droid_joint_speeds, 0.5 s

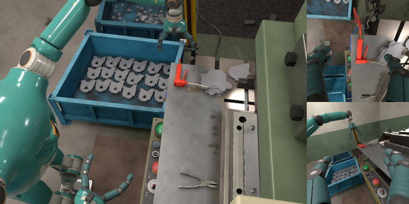R joints 36 50 12 136 103 -53 78, 409 -102 1089, 30 95 -6, 94 -31 -14, 121, tips 0 -70 146, 12 68 147, -12 68 147. L joints 145 86 -126 69 -57 82 3, 559 469 1032, 11 -9 -99, 99 1 11, 122, tips 0 70 146, 12 -69 147, -12 -69 147. Torso joints 410. Camera 590 -399 2011, -8 51 -85, 99 14 0

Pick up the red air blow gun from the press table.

[0.43, -0.36, -0.74, -0.01, -1.31, 0.17, 1.02, 0.31, 0.000, 0.017, 0.000, 0.000, -0.031, 0.000, 0.000, -0.031, 0.000, -0.22, -0.04, 0.08, 0.03, -0.01, -0.18, 0.03, 0.31, 0.000, -0.017, 0.001, 0.000, 0.029, 0.001, 0.000, 0.029, 0.001, 0.000]
